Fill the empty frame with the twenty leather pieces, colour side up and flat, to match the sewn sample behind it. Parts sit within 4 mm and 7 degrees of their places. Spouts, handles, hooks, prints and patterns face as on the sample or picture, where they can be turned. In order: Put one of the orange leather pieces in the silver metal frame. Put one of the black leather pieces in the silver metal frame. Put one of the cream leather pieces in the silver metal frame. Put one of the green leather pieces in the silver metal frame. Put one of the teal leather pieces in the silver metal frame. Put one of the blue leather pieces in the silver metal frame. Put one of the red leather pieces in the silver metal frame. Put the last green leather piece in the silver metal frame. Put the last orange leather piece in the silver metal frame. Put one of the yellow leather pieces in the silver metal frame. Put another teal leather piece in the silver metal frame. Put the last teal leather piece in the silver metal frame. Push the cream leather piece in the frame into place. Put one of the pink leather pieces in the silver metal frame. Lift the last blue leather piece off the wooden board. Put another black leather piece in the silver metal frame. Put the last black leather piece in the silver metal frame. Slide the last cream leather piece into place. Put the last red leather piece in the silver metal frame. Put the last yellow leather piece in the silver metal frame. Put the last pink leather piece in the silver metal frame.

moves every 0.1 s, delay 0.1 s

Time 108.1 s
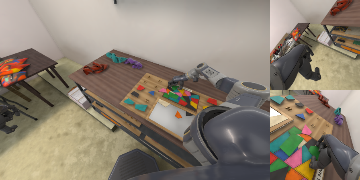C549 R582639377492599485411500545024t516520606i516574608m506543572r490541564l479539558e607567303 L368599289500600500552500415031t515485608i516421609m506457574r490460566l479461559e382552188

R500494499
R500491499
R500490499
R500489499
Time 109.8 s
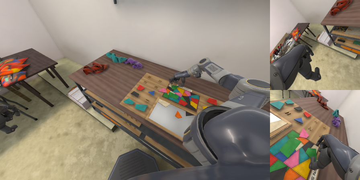C549 R582632378492598485411500545031t516515608i516578609m506543574r490540566l478539560e607564304 L368599289500600500552500415031t515485608i516421609m506457574r490460566l479461559e382552188

hold
hold
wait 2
R500504499500501499500e499497502
R500510498
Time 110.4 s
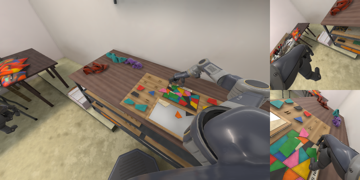C549 R582633379492599485411500545032t516514608i516579609m506543574r490540566l478539560e607564304 L368599289500600500552500415031t515485608i516421609m506457574r490460566l479461559e382552188

R500512498500501500500
R501512499
R500508499
R500504499
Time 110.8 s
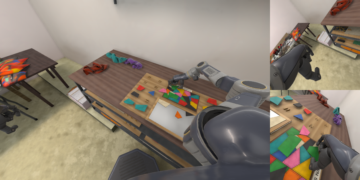C549 R582638378492599485412500547032t516514608i516579609m506543574r490540566l478539560e607566304 L368599289500600500552500415031t515485608i516421609m506457574r490460566l479461559e382552188

R500501499
hold
Rt500504499i501496499
Rt501505498i501495499
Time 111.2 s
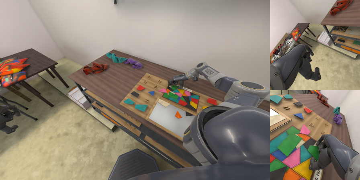C549 R582639379492599485412500547032t516514608i516579609m506543574r490540566l478539560e606567304 L368599289500600500552500415031t515485608i516421609m506457574r490460566l479461559e382552188

hold
Rt500504499i500496499
Rt499500500i500499500r500500499l500500499
Rm500500499
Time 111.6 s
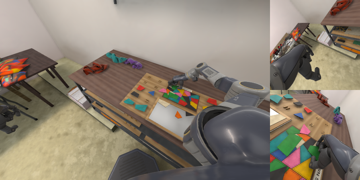C549 R582639378492599485412500547025t517519606i516574608m506543574r490540566l478539560e606567304 L368599289500600500552500415031t515485608i516421609m506457574r490460566l479461559e382552188

Rt500501500i500499500m500500498r500500498l501501498
R500500499
hold
Rt500501500m500500502r500500502l500499502
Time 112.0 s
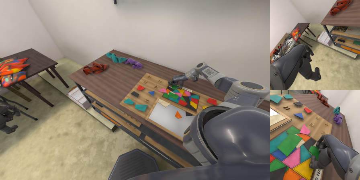C549 R582640378492599485412500547023t516520606i516573608m506543572r490540564l479540558e606567304 L368599289500600500552500415031t515485608i516421609m506457574r490460566l479461559e382552188

R500499499i500499500m500500501r500500501l500499501
R500496499i500498500
R500493499m500500498r500501498l500501499
R500492499
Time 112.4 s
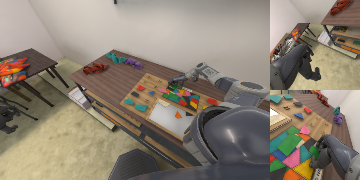C549 R582639378492599485412500547023t516520607i517572608m506543573r490540565l479539559e606567304 L368599289500600500552500415031t515485608i516421609m506457574r490460566l479461559e382552188

R500491499t500501499i500498499l500500499
R500489499
R500488499t501501500
R500489499i500499500
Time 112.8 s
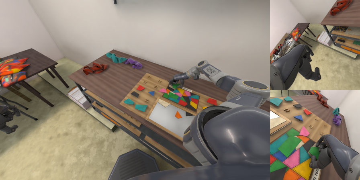C549 R582635378492599485412500547022t516521606i517571607m506543572r490541564l479539558e607565304 L368599289500600500552500415031t515485608i516421609m506457574r490460566l479461559e382552188

R500491499
R500495499t500501500
R500498499i500499500
hold
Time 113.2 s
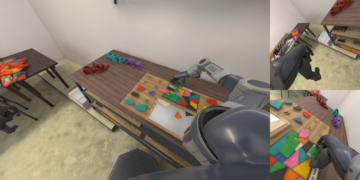C549 R582632378492599485412500547021t517521607i517571608m506543572r490541564l479539558e608563303 L368599289500600500552500415031t515485608i516421609m506457574r490460566l479461559e382552188

hold
R495492493500496500500i500498500e501492500
R489485485501492500500t499501499
R480484473501488500500
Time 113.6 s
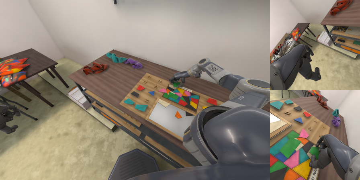C549 R580630376493599484410500543020t517522607i517571608m506543572r490541564l479539558e609561301 L368599289500600500552500415031t515485608i516421609m506457574r490460566l479461559e382552187

R471487462501484500500e512488481
R464491454502480500500t500501500e511489480
R461494450501479500500e509492482
R461497449501479500500e506493487
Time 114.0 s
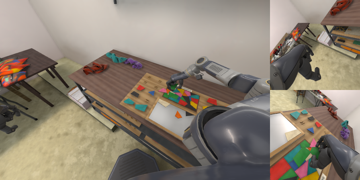C549 R569625362497599486403500522020t516522606i517570608m506543572r490541564l479539558e613557295 L368599289500600500552500415031t515485608i516421609m506457574r490460566l479461559e382552188

R461501449500479501500e504496491
R460503448500478501500e501497497
R460504448500478500500e500498500
R460506449500479500500e498500505
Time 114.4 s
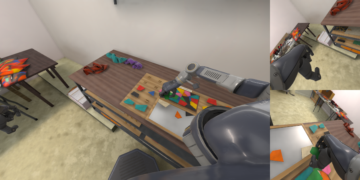C549 R550626337502599487401500486019t516522606i517570608m506543572r490541564l479539558e615554290 L368599289500600500552500415031t515485608i516421609m506457574r490460566l479461559e382552188

R461509450499479500500e494502514
R466511455499481500500e492506517
R471513462499484500500e491507519
R480514473499488500500e492509517
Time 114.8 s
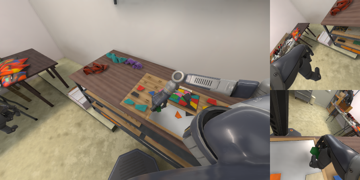C549 R536629319506599487409501460019t516523606i517570608m506543572r490541564l479539558e613554295 L368599289500600500552500415031t515485608i516421609m506457574r490460566l479461559e382552188

R488513484500492501500e493507514
R495508492500496501500e496505506
Re499504501
hold
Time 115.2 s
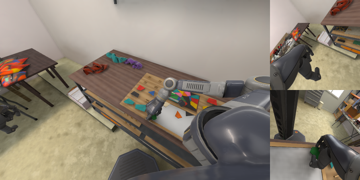C549 R530634311508599488415500448019t516523606i517570608m506543572r490541564l479539558e610557300 L368599289500600500552500415031t515485608i516421609m506457574r490460566l479461559e382552188

R501500500500500500500
R501500500499499500500
R501501500497496499500
R502502500496494497500
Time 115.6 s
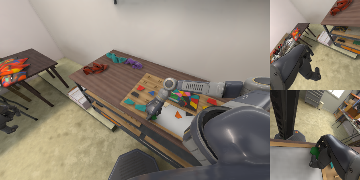C549 R530635311508599487415500447019t516523606i517570608m506543572r490541564l479539558e610558301 L368599289500600500552500415031t515485608i516421609m506457574r490460566l479461559e382552188

R502503499497495498500
R501503499499498499500
R501503499
R501504499
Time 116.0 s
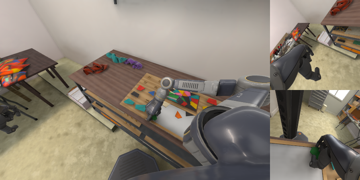C549 R531636310512598483419500442019t516523606i517570608m506543572r490541564l479539558e607559304 L368599289500600500552500415031t515485608i516421609m506457574r490460566l479461559e382552188

hold
hold
R500500499
Rt500499500i500501500
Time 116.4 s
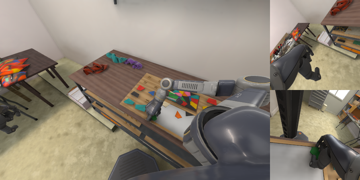C549 R531637311512598484419500442019t516523606i517570608m506543572r490541564l479539558e607560304 L368599289500600500552500415031t515485608i516421609m506457574r490460566l479461559e382552188

Rt500497500i500502500
Rt499496500i499504500
Rt499493501i499508500m500500501r500500501l500500501
R501500500t499495501m500500502r500500502
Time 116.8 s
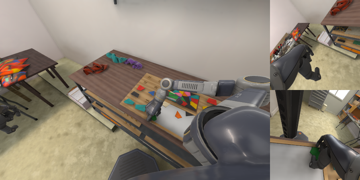C549 R531637310512598484419500442023t516520606i517572608m506543572r490541564l479539558e607560304 L368599289500600500552500415031t515485608i516421609m506457574r490460566l479461559e382552188

Rt500497501l500500501
R500499499
R500496499m500500501r500499501
R500491500l501500501
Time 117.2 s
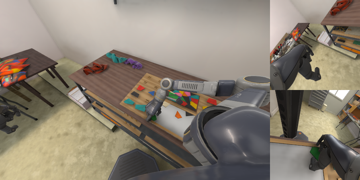C549 R531637311512598484419500442031t515515608i516579608m506543573r490541565l478539559e607560304 L368599289500600500552500415031t515485608i516421609m506457574r490460566l479461559e382552188

R495482504500497501500e495490508
R487475509501493501500e489488515
R476477518502490502500e476493528
R466483525501488502500e466499537
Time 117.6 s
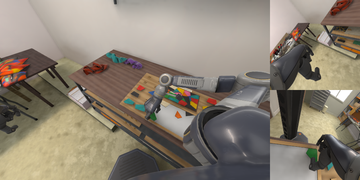C549 R528630313511598485422500438031t516515608i516579608m506543574r490540566l479539560e605556308 L368599289500600500552500415031t515485608i516421609m506457574r490460566l479461559e382552188

R459489530501487502500e456503541
R455494533502487502500e450505540
R454500534502486502500e445507535
R455505533502486502500e442510529
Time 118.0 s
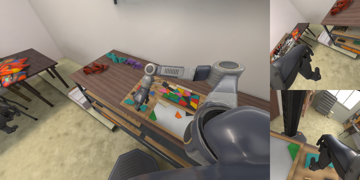C549 R508624328511599490437499422031t516515608i516579608m506543574r490540566l479539560e580558327 L368599289500600500552500415031t515485608i516421609m506457574r490460566l479461559e382552188

R460509529502488502500e444512522
R467513524502490502500e451510515
R479516516502492501500
R489514509502494501500
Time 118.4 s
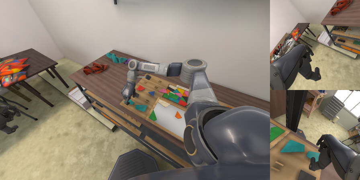C549 R493629339510599493450499413031t516515608i516579608m506543574r490540566l479539560e563561334 L368599289500600500552500415031t515485608i516421609m506457574r490460566l479461559e383552187

R497508503
R500503500
hold
hold
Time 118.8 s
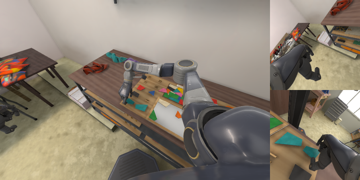C549 R489632342510599495455500411031t516515608i516579608m506543574r490540566l479539560e557563335 L368598289500600500552500415031t515485608i516421609m506457574r490460566l479461559e383552187

R502505500
R502510500
R502512499
R502511499
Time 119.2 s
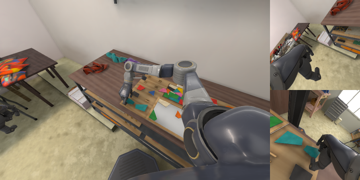C549 R489635342510599495455500411031t516515608i516579608m506543574r490540566l479539560e557565334 L368598289500600500552500415031t515485608i516421609m506457574r490460566l479461559e383552188

R502508499
R501504499
hold
R501500499
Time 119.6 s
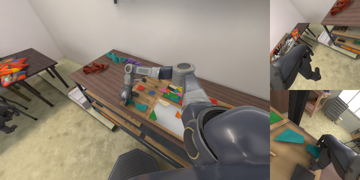C549 R490638342510599495455500411031t516515608i516579608m506543574r490540566l479539560e557567334 L368598289500600500552500415031t515485608i516421609m506457574r490460566l479461559e383552187

Rt501503499i501496500
Rt501510499i501492500
Rt500501500i500500499m500500499r500500499l500500499
Rt500502499i500497499m500501500r499500500l499500500
